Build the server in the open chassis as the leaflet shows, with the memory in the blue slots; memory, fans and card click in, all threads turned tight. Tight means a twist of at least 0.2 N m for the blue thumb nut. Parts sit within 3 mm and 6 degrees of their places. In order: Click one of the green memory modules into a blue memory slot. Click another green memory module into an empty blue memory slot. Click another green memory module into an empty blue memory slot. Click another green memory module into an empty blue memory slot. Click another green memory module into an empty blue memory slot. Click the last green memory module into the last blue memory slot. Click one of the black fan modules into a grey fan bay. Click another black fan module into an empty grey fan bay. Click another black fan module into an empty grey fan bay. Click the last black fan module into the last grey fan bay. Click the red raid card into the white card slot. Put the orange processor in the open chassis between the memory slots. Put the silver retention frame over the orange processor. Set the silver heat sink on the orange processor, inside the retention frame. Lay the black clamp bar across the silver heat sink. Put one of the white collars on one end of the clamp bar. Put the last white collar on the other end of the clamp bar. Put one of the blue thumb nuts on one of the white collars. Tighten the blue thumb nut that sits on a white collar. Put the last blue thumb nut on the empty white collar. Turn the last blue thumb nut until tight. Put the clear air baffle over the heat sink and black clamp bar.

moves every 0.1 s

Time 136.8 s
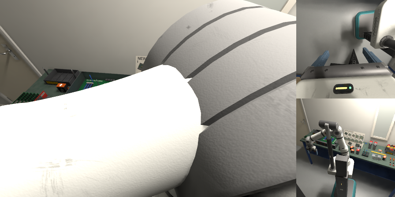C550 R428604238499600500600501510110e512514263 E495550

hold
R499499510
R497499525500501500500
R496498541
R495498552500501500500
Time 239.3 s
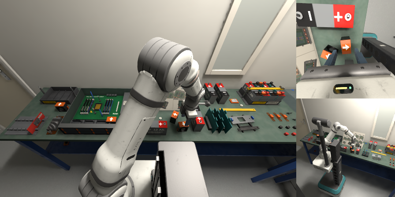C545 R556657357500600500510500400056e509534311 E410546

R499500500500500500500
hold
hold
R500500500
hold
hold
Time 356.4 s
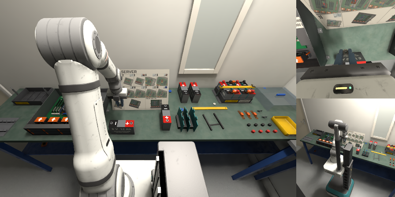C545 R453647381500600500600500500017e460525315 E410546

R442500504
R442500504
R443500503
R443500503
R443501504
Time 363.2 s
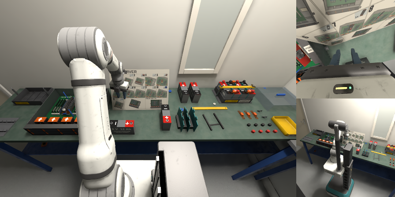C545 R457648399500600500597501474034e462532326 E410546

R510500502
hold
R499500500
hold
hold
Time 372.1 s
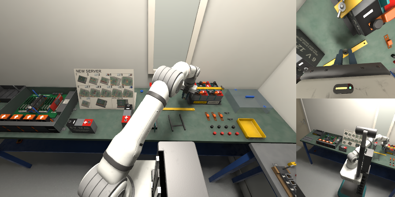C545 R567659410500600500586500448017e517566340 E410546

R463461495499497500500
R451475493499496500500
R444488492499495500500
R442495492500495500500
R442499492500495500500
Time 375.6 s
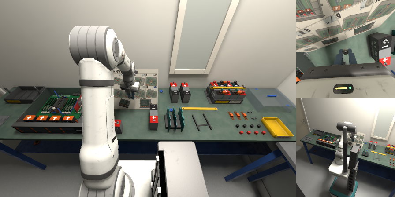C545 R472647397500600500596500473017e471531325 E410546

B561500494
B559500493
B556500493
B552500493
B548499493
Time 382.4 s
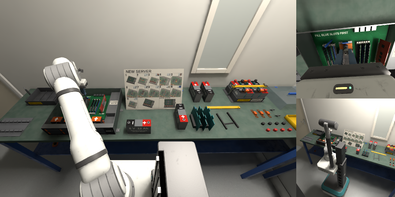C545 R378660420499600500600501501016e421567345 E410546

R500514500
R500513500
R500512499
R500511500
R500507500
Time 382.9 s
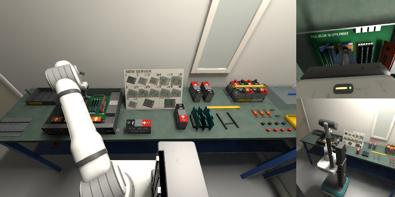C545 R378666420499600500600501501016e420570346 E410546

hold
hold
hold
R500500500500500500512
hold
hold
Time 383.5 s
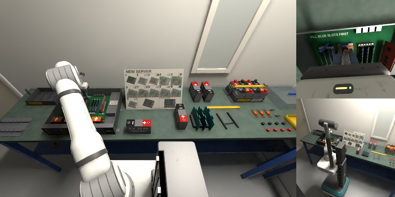C545 R378667420499600500600501501028e420570346 E410546

hold
hold
hold
R500487500
R501474500
R507460498
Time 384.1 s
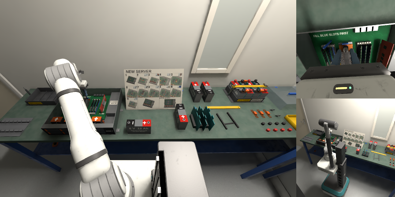C545 R378660420499600500600501501028e421567345 E410546

R515458495
R528465491
R540477486500500500514
R548489484
R550495483
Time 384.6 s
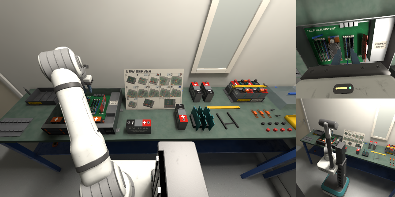C545 R396648414499600501600501501034e430551338 E410546

R550499483499501499500
R550500483
R550500483
R550500483
R545499485
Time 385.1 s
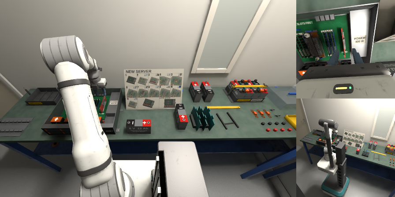C545 R421648405499600500600501500042e443539332 E410546

R537500487
R522500492
hold
hold
hold
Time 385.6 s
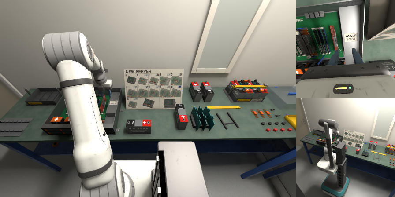C545 R429648402500600500600500500042e448535329 E410546

hold
hold
B497500500
B492500500
B486500501
B481500501
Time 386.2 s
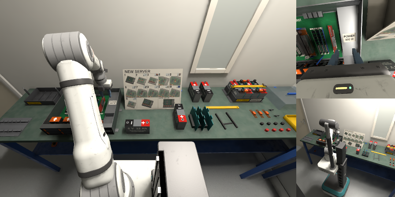C545 R429648402500600500600500500042e448536329 E410546

B475500501
B469500502
B464500503
B459500503
B454500504
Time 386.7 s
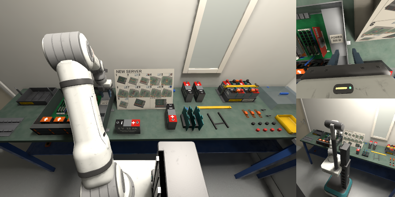C545 R429648402500600500600500500042e449536329 E410546

B451499505
B448499505
B445499504
B442500503
B441500504
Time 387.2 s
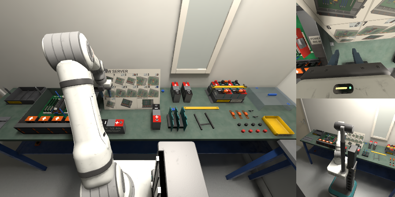C545 R429648402500600500600500500042e449536329 E410546

R501499500 B440500504
B439499505
B440499504
B441499503
B442499502
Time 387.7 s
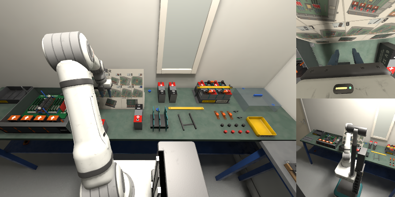C545 R428647402500600500600500500042e448535329 E410546

B444499502
B448499501
B451499501
B455499500
B459499499
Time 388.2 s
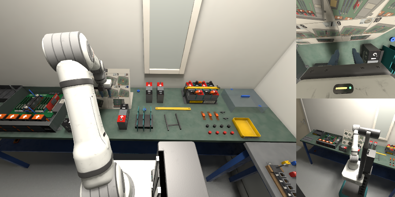C545 R428647402500600500600500500042e448535329 E410546

B463499499
B468499499
B474499499
B480499498
B486499498
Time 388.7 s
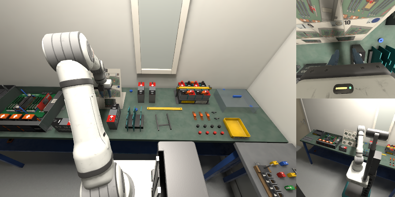C545 R429648402500600500600500500042e448535329 E410546

B492499499
hold
hold
hold
hold
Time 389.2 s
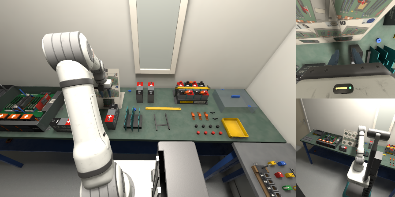C545 R429648402500600500600500500042e448535329 E410546

R500485500 B500500500
R500468500
R500452500
R502446501
R508444505
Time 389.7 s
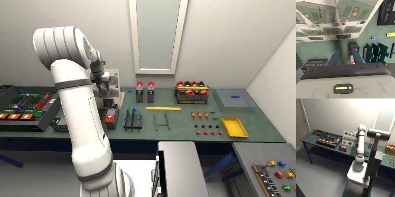C545 R429631402500600500600500500042e450530322 E410546

R518447509
R532459514
R543473520
R550487526
R550496531
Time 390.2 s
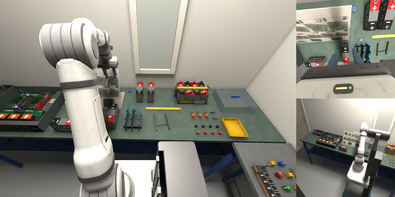C545 R445612410500600500600500500042e458529322 E410546

R543500538500501500500
R534501546
R522501554
R511503557
R503509555
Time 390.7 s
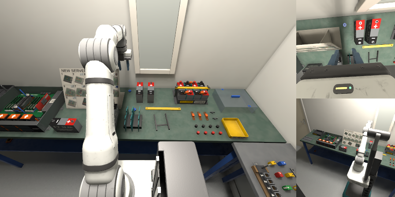C545 R461612434499600500600501499042e463545342 E410546

R499516552
R498530542
R498545530
R498555516
R499557507
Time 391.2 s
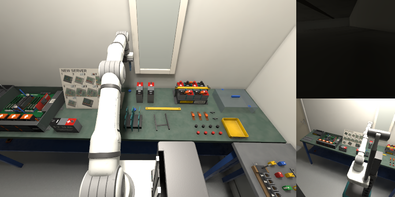C545 R461630452500600500600500499042e463572359 E410546

R499558502
R500559500
R500559499
R500558499
R500550500
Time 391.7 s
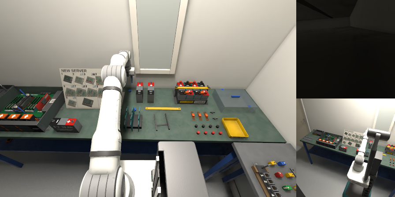C545 R461659453500600500600500499042e463579362 E410546

R500540500
R500523500
hold
hold
hold
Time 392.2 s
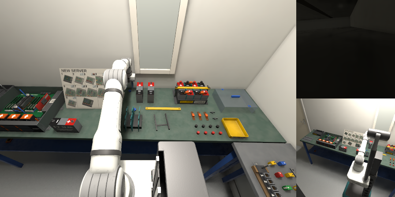C545 R461670453500600500600500499042e463584364 E410546

R500500500
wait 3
R499511497
R499521495
R499526496
R500521499
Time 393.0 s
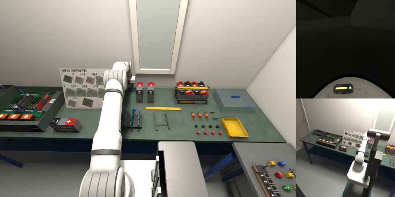C545 R461677451500600500600500499042e463586365 E410546

R500512500
R500505499
hold
hold
R500499501500500500478
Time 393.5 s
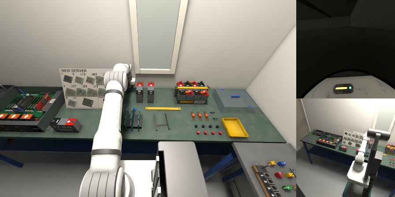C545 R461681451500600500600500499042e462587365 E410546

hold
R500500500
hold
hold
hold
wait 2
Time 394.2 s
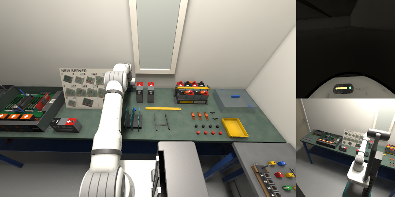C545 R461681451500600500600500499025e462588365 E410546

R500485500
R500468500
R500451500
R500445500
R500441500
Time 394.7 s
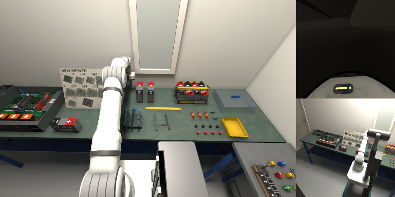C545 R461664451500600500600500499025e463579362 E410546

R500441500
R500440500
R500441499499499500500
R500442493499495500500
R500446484500490500500
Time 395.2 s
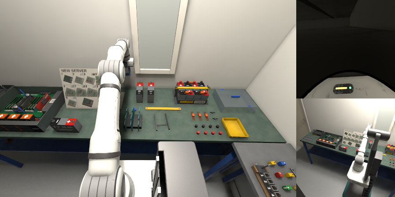C545 R461634450500600500600500502025e463569358 E410546

R500459468500480500500
R499475453500471500500
R499489444500465500500
R498496443500463500500
R492499446499463500500
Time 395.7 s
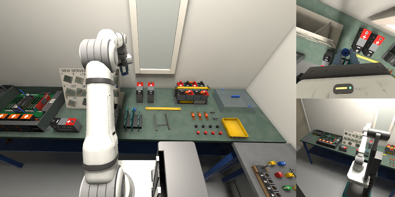C545 R460622428500600501587500549025e463541338 E410546

R483500453499463500500
R469500461499463500500
R458500469500463500500
R450500474500463500500
R448500478500463500500
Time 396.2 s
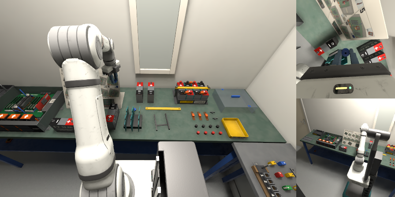C545 R444622409500600501539499592025e457530323 E410546

R451500480499466500500
R459500483499471500500
R475500490500483501500
hold
hold
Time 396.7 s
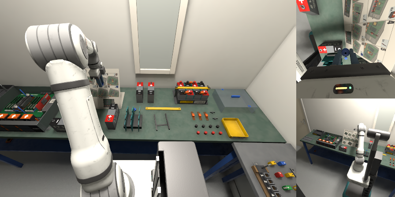C545 R427622402500600500500500600025e450529320 E410546

R501500500500500500500
hold
B503500500
B508500500
B514500499
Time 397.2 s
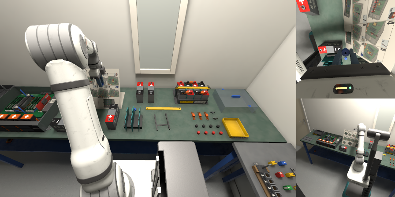C545 R427622402500600500500500600025e450528319 E410546

B519500499
B525500498
B531500498
B536500497
B541500496
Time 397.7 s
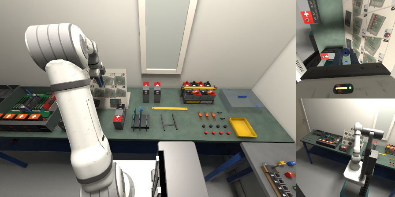C545 R427622402500600500500500600025e450528319 E410546

B545500495
B549500495
B552500495
B555500494
B557500494
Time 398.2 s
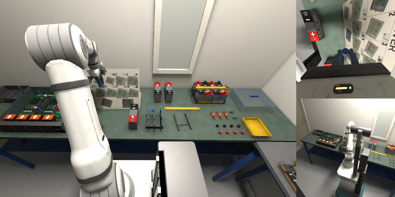C545 R427622402500600500500500600025e450528319 E410546

B559500494
B560499494
B560499493
B560499494
B559499496
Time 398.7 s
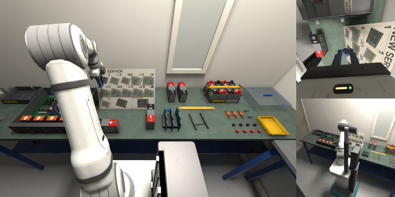C545 R427622402500600500500500600025e450528319 E410546

B557499496
B555499497
B552499497
B549499498
B545499499
